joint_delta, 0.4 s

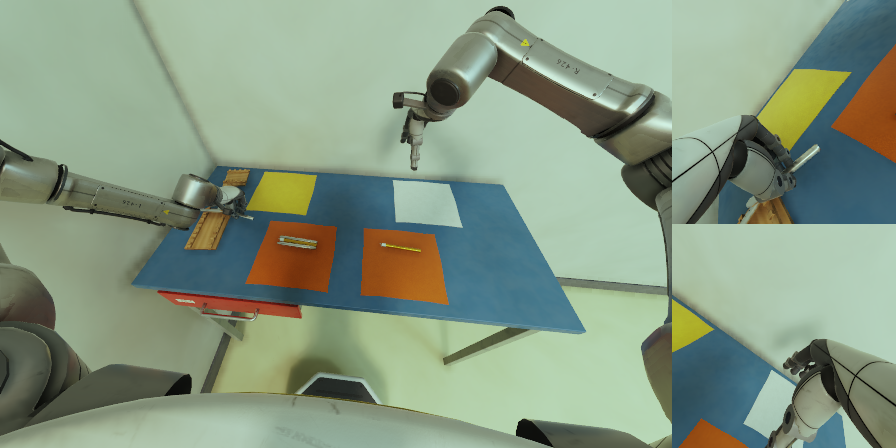R joints 78 52 -53 97 -119 86 -123, 669 -125 465, 0 0 -100, 100 0 0, 104, tips 9 -10 133, 25 112 135, 6 113 135, -11 113 131. L joints 76 75 -122 101 12 -24 92, 641 421 191, 3 17 -98, -97 22 1, 6, tips 17 -40 134, 25 -62 135, 7 -62 136, -11 -61 130. Torso joints 847. Base. Head 6 50. Camera 133 10 792, 64 7 -77, 11 -99 0

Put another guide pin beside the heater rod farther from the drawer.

R499500499501499499501500 L528462493571519410537494t502473489i498515494m499511495r500503499 T502 B500500500 E500500
